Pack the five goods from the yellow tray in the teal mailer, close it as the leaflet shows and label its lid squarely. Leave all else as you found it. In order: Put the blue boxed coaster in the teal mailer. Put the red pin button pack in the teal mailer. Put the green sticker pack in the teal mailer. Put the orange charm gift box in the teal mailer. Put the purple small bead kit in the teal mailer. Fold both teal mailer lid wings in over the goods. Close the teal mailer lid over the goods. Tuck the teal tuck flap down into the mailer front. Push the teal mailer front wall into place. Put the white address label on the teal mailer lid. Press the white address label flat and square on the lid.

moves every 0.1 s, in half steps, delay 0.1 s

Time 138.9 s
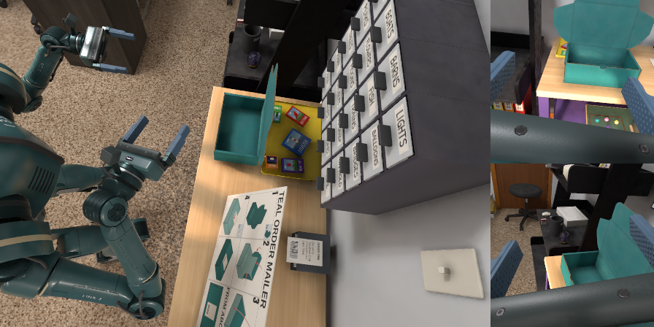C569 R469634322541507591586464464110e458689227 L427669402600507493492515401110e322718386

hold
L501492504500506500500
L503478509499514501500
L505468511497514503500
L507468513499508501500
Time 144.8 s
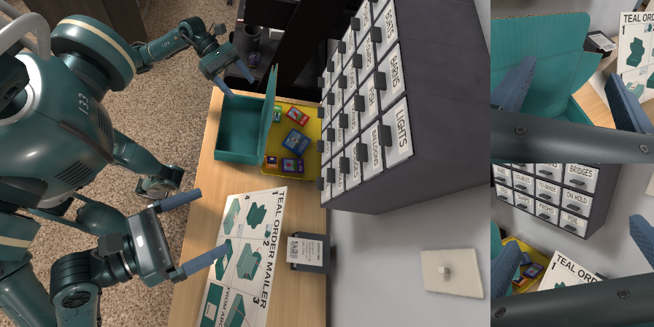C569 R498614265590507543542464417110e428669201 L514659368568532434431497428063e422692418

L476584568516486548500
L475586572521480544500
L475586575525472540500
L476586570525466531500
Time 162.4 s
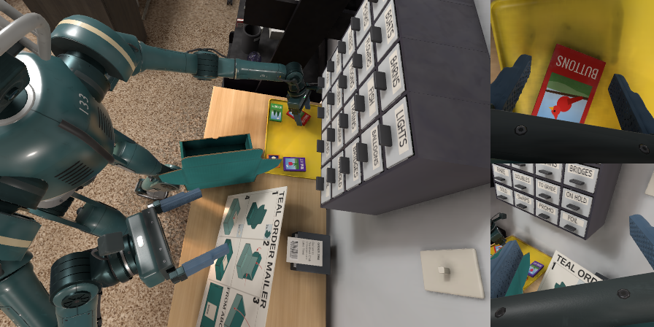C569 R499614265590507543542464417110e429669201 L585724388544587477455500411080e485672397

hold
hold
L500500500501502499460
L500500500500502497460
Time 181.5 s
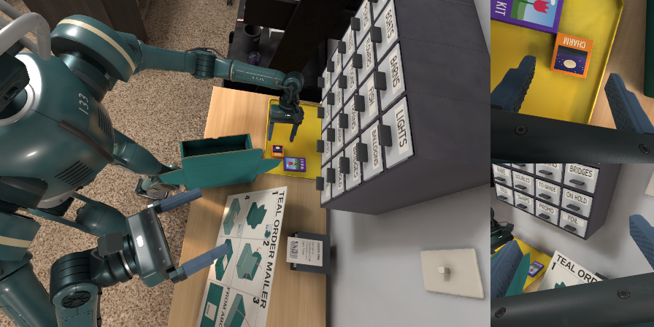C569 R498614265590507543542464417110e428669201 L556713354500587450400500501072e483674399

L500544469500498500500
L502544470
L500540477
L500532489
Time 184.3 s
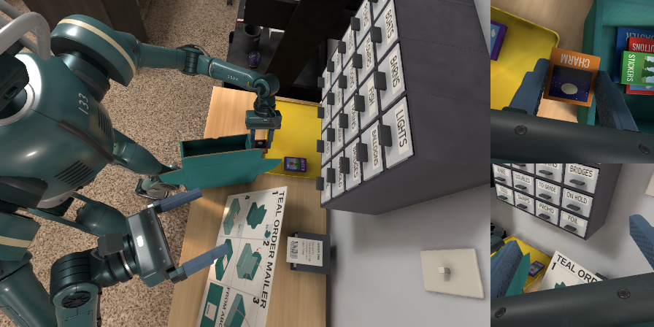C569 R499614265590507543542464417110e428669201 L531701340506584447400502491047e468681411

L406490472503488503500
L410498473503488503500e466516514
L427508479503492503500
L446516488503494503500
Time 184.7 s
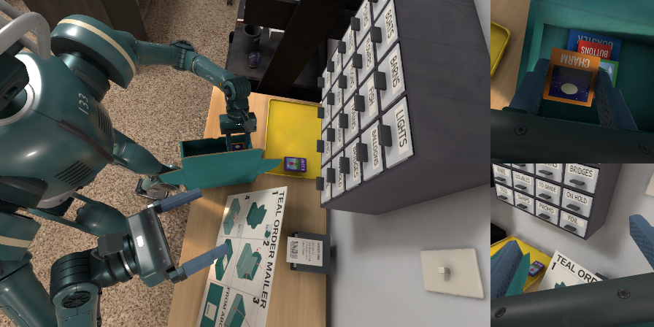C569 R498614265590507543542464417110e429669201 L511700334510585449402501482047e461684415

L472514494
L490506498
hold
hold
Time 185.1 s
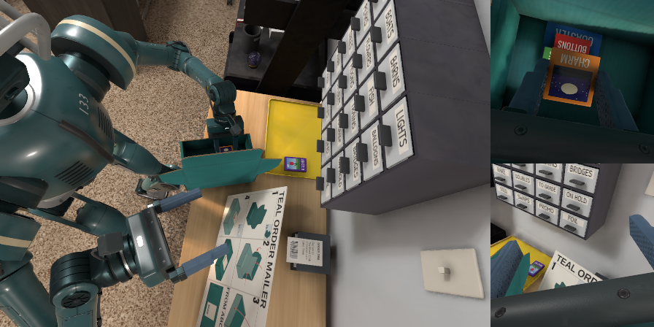C569 R499614265590507543542464417110e429669201 L506702333510586450402500480047e459684416

L502520493
L503542489503500500500
L503558486
L502562487
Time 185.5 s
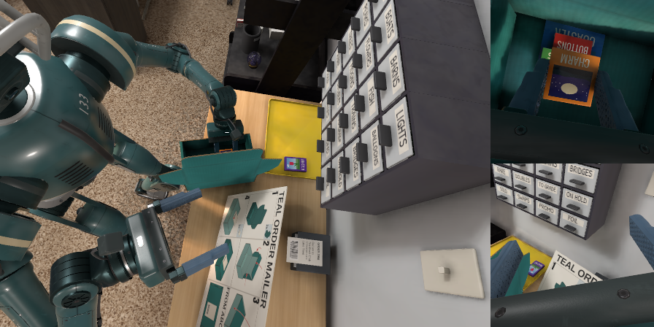C569 R499614265590507543542464417110e429669201 L507709331510587451402500480047e458686414

L500554492
L500540497
L500522500
hold
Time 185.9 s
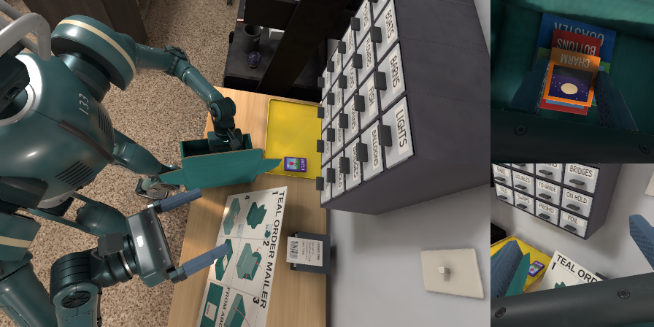C569 R499614265590507543542464417110e429669201 L507718330510587451402500480047e455689413

hold
hold
L500500500500500500516
hold
hold
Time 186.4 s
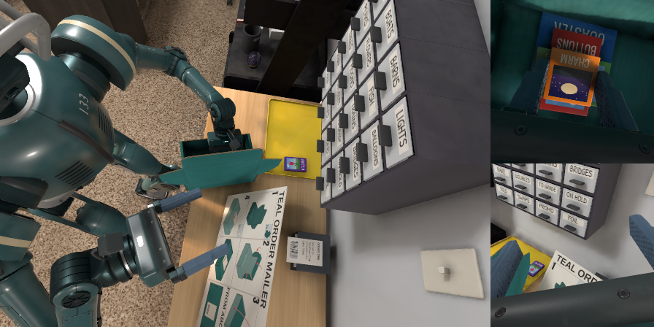C569 R498614265590507543542464417110e429669201 L507718330510587451402500480057e455689413

hold
hold
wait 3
L503474506496492504510
L507448513493484510500e501494504
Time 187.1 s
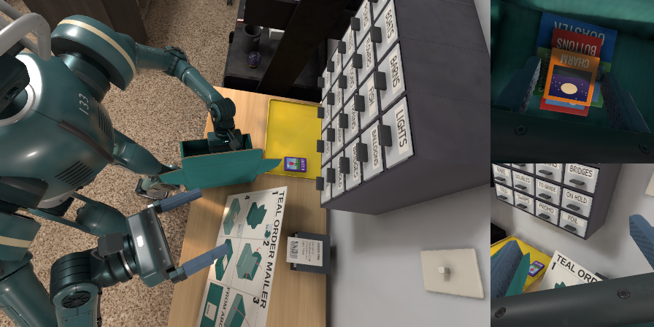C569 R499614265590507543542464417110e429669201 L507716330510586451402499478064e455688414

L518434516488474514500
L531438517487468518500
L546448519487462524500
L562460521488458525500
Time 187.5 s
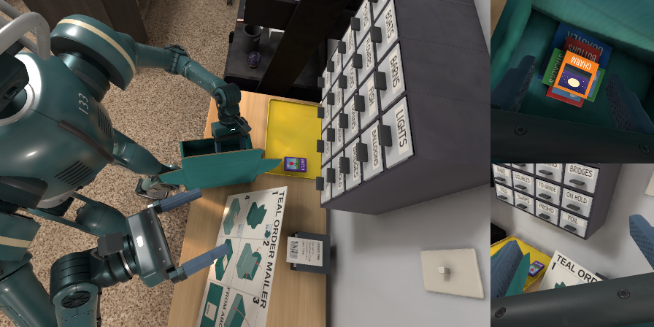C569 R498614265590507543542464417110e428669201 L513703334511583445411484458073e458686413

L577476520493454527500
L587490518497452525500
L596506516505450523500
L603518514511450520500
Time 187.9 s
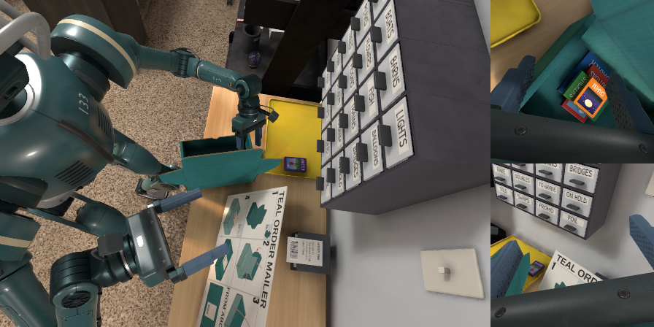C569 R498614265590507543542464417110e428669201 L531701338514584447435467431073e467685407

L606526509517452514500e559488443
L606532503522454509500e559486434
L603534494527456502500e559480429
L602534490531456498500e556474423
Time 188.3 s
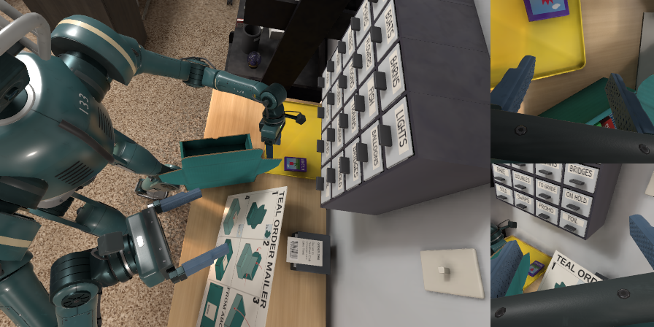C569 R499614265590507543542464417110e429669201 L553707339521591465465474410073e480681394

L592534486531458495500
L579532481530460491500
L560530484526466489500
L540526489521472490500e522476456
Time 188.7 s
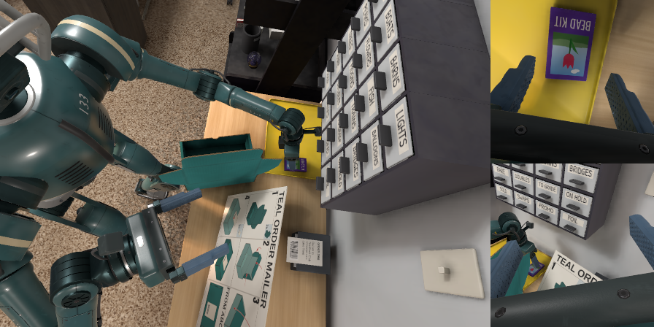C569 R499614265590507543542464417110e429669201 L570713336531595492492494401073e489676378

L520516495514484492500e513482482
L507506499
hold
hold
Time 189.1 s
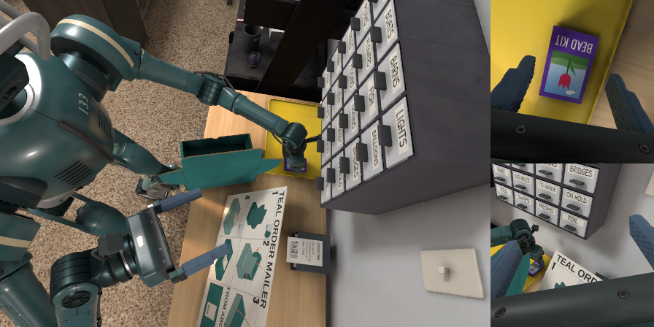C569 R498614265590507543542464417110e428669201 L572716335534594500500500400073e490673375

L517520503500504500500e509488497
L530540508500506500500e513482487
L531546509500504500500
L521538505
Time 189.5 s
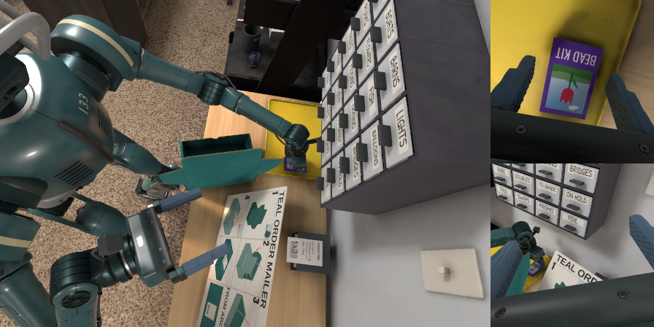C569 R499614265590507543542464417110e428669201 L577722336534594499497500400073e492671373

L513522502
hold
hold
hold
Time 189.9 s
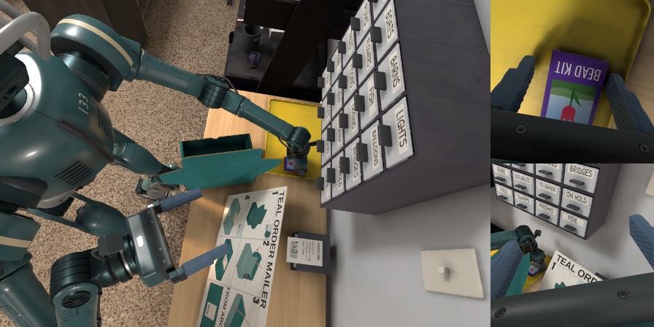C569 R498614265590507543542464417110e428669201 L578725336534594499496500400073e493670371

L499500501500500500460
L501500501500502500460
L501500501500502500460
L500500500500500500460
L499500499500500500460
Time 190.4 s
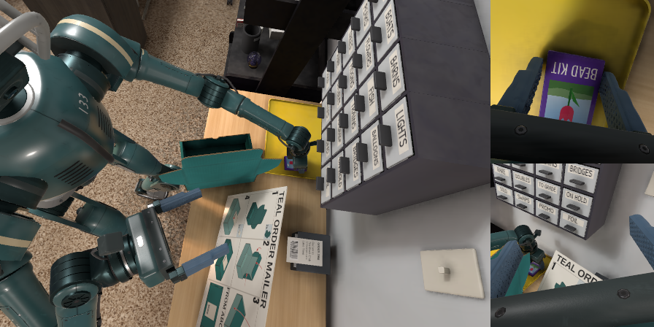C569 R499614265590507543542464417110e428669201 L579725337534594498496500400055e493670371

L500500500500500500490
L500500500500500500490
L500500500500500500490
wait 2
L489480503
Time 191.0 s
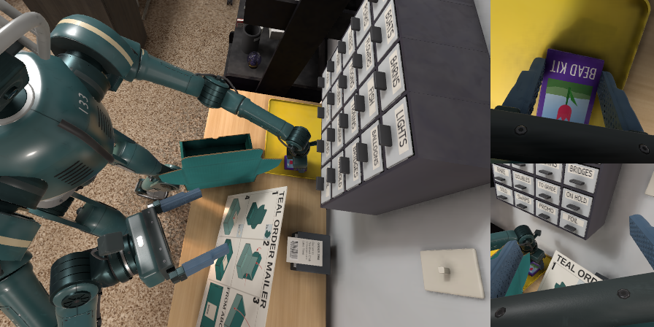C569 R498614265590507543542464417110e428669201 L578725336534594498496500400054e493670371

L473458507
L450446512499502501500e486510569
L431446512496504504500e480512577
L415448510491510506500e471516579
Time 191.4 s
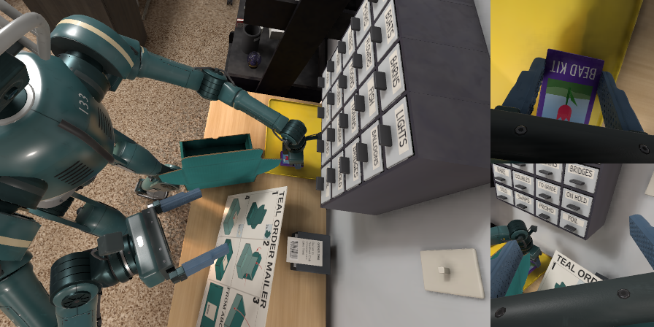C569 R499614265590507543542464417110e428669201 L569715338534594497494499400054e490673384

L409450504487514507500
L405456503484518510500
L402460497483522508500
L401464493486524505500
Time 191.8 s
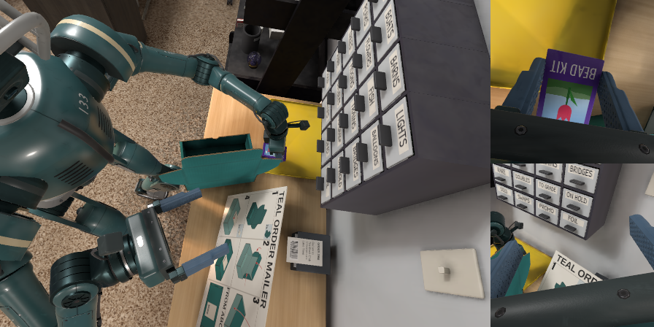C569 R499614265590507543542464417110e428669201 L549705339529594483482488402054e482675399

L400468489490524504500
L400474483494526500500
L400480480501528496500
L401492476510530493500
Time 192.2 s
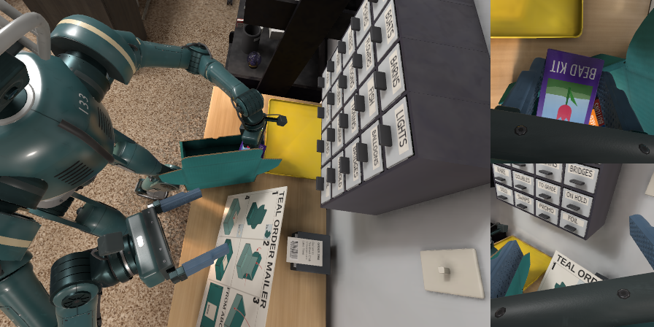C569 R499614265590507543542464417110e428669201 L528699336526593475464485408054e476676408

L407500476514530492500
L423512478516528490500
L445516484514522492500
L470514490510512496500
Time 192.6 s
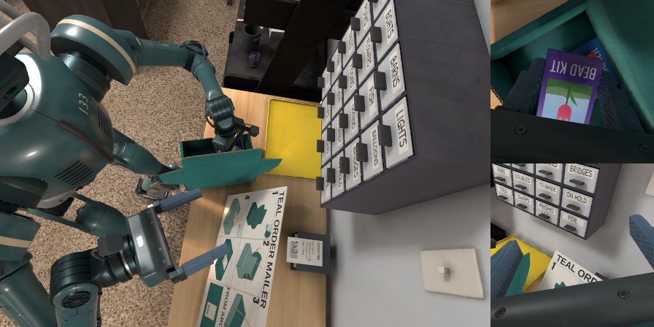C569 R498614265590507543542464417110e428669201 L512701332529594480446499416054e474677409

hold
L499500499500502500500
hold
hold
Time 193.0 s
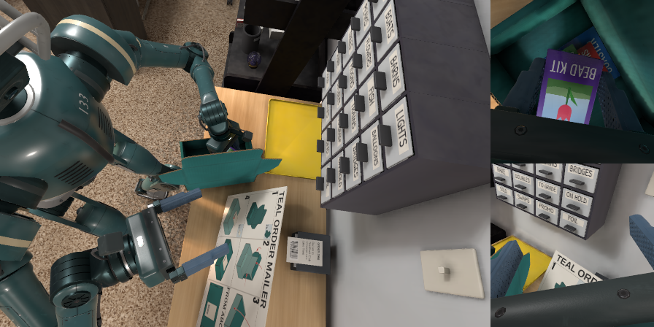C569 R498614265590507543542464417110e428669201 L511702331529594481444500417054e474677408

L503518489
L505534479
L506548475
L505550479
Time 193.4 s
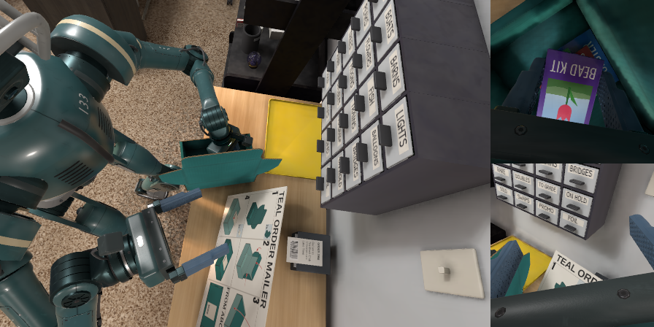C569 R499614265590507543542464417110e428669201 L512708327529594481445500417054e474680406

L502544487
L500532494
L500518497
hold
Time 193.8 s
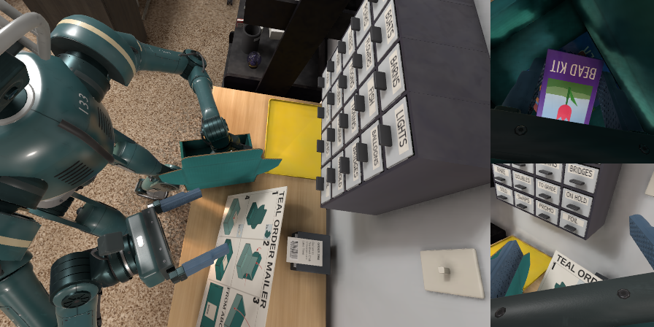C569 R498614265590507543542464417110e428669201 L512715326529594481445500417054e472682405

L500500500
hold
L500500500500500500514
hold
hold
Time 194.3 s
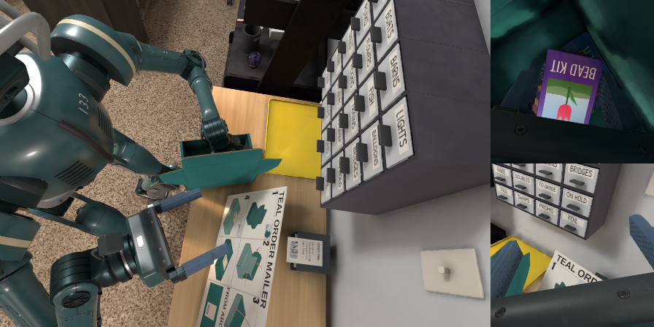C569 R498614265590507543542464417110e428669201 L512715326529594481444500417065e472682405

hold
hold
hold
L501474504500504500500
L503446514497510500500
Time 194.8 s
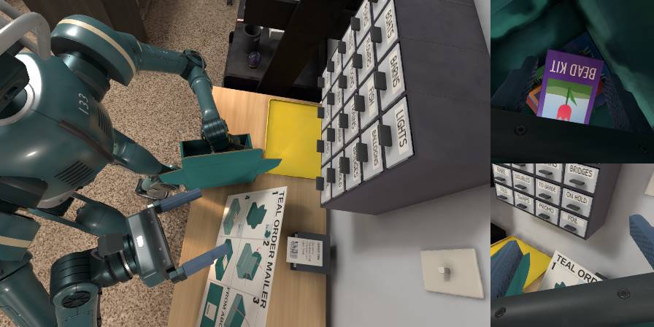C569 R499614265590507543542464417110e428669201 L512714326528594481444500417068e473682405

L507432535494518497500
L509434552493524496500e485458565
L509448555493524496500
L508466545494522497500
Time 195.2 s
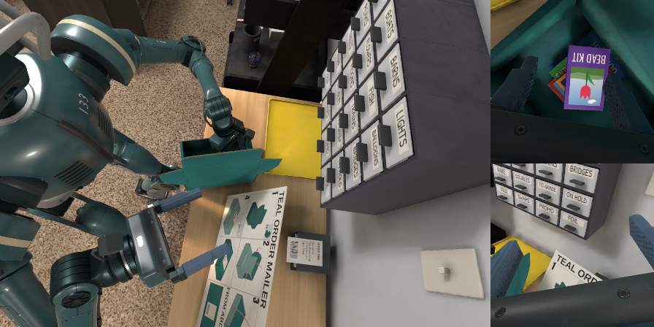C569 R498614265590507543542464417110e428669201 L514700335528592472432498427068e471673416

L508474543496520499500
L509472544496520499500
L511462554497522497500
L512454558499520499500
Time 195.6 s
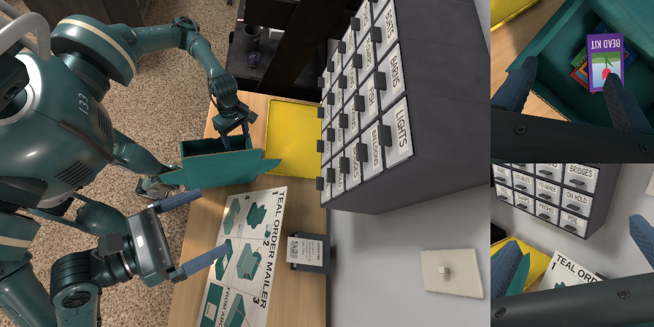C569 R499614265590507543542464417110e428669201 L515694345524591466421498439068e466664426

L508466540499512499500
L504488516500504500500
hold
hold
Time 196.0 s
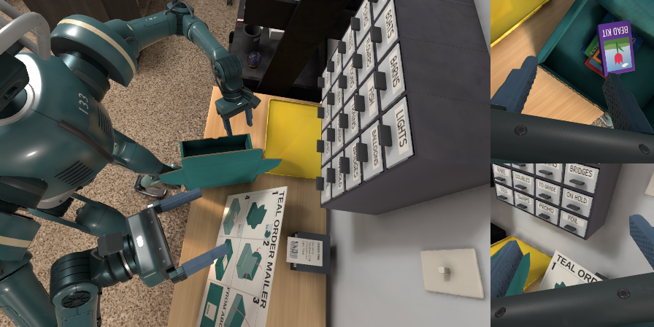C569 R499614265590507543542464417110e428669201 L516689350523591464418498443068e464659430

B499500500
B494504499
B483511498
B471519496
